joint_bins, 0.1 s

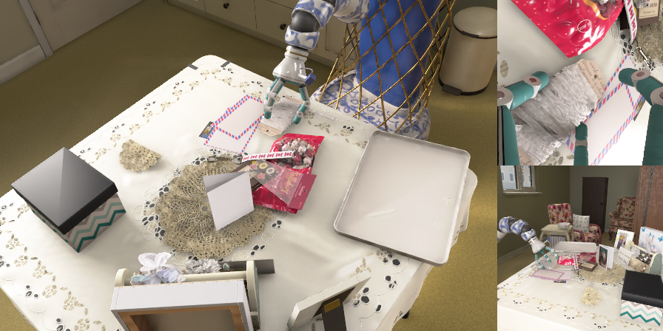R joints -24 12 -29 24 -62 -31 58, 726 284 31, 58 20 -79, 65 -69 31, 95, tips 0 -51 148, 51 30 147, -47 30 147. Torso joints 358. Camera 1304 1035 870, -35 -58 -74, -79 60 -9

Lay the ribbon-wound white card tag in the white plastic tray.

127 129 128 128 127 127 127 144 128 128 128 128 128 128 128 128 128 128
